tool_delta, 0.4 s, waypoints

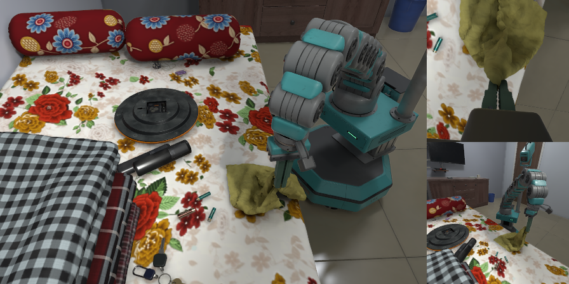R 153 617 489, 0 100 0, 99 0 13, 3. Camera 771, -1 70 71, 100 1 0

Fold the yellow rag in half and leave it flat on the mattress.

R502499502500500501499
